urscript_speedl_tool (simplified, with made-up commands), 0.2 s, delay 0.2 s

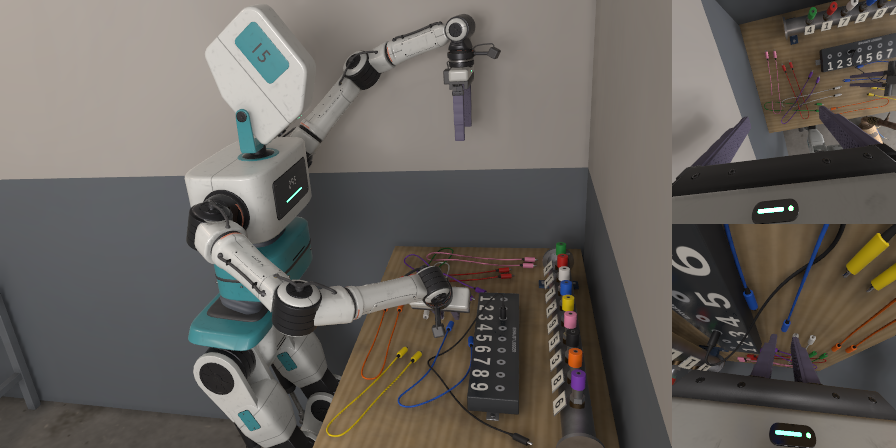R 185 810 1303, 22 70 67, -95 0 31, 27. L 292 442 1616, 0 100 0, -31 0 -95, 128. Base. Camera 1659, -4 39 92, 99 11 0

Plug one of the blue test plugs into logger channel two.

right: speedl(in_tool([0.046, 0.001, 0.047, 0.20, -0.01, 0.15]), a=5)
right: rq_move(202)
left: speedl(in_tool([0.000, 0.000, 0.000, 0.00, 0.00, 0.00]), a=5)
left: rq_move(0)
set_base([0.000, 0.000, 0.00])
